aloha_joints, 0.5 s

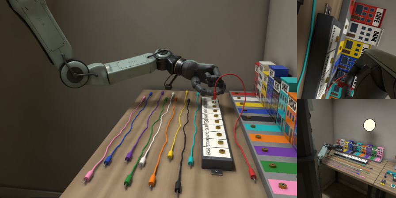R joints 10 19 82 -64 -59 -6, 662 -322 79, -19 -90 -39, 97 -24 8, 0, tips 23 42 129, 25 66 131, 8 54 76, -14 51 68. Torso joints 541. Base. Camera 12 -1022 330, 46 84 -28, 88 -48 -1
[0.181, 0.337, 1.435, -1.122, -1.028, -0.105, 0.00, 0.023, 0.042, 0.129, 0.025, 0.066, 0.131, 0.008, 0.054, 0.076, -0.014, 0.051, 0.068, 0.541, 0.000, 0.000, 0.000]

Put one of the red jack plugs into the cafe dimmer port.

[0.181, 0.347, 1.401, -1.122, -1.031, -0.113, 0.00, 0.024, 0.051, 0.125, 0.027, 0.058, 0.127, 0.008, 0.054, 0.076, -0.014, 0.052, 0.067, 0.541, 0.000, 0.000, 0.000]
